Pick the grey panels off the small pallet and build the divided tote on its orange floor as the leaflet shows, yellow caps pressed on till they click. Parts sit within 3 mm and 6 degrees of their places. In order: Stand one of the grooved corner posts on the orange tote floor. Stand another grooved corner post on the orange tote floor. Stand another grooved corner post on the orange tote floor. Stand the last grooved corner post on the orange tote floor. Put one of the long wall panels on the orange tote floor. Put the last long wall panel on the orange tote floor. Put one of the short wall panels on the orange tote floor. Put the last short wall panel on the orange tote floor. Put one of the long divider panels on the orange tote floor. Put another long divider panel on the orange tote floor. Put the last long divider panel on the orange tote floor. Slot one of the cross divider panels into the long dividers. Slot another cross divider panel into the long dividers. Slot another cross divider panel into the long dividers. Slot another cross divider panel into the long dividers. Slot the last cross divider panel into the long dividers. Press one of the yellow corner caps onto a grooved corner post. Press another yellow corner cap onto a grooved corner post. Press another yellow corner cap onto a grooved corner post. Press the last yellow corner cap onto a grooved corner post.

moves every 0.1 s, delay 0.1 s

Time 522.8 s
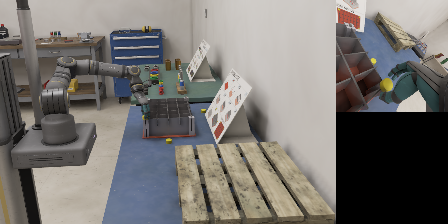C519 R469639643503600502535500406042t513511604i520566605m505566605e384578639

R501474499
R500479499
R500486499
hold
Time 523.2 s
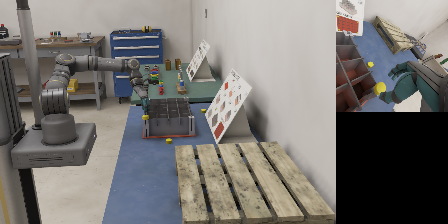C519 R470631643503600502535500406042t513511604i520566605m505566605e384576638

hold
hold
hold
R503495499500495500500t500498500i500502500m500502500
R507490498500489500500e496496498
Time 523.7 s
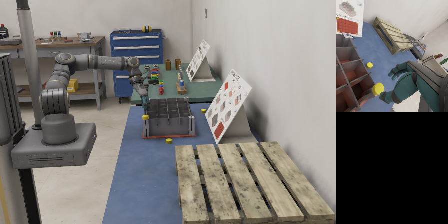C519 R470630643503600502535500406042t513511604i520566605m505566605e383575637

R518483496500480500500t500499500
R530478493499471500500
R547476488499463500500
R561478483499457500500
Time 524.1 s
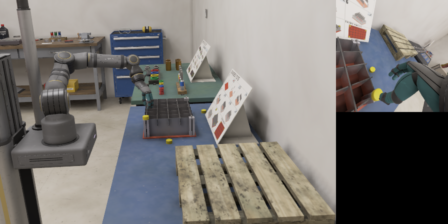C519 R474625643503600502552500414045t513510604i520568605m505568605e383572636

R567486478499453500500
R565495474499451500500
R553508470499450500500
R538521469500450500500
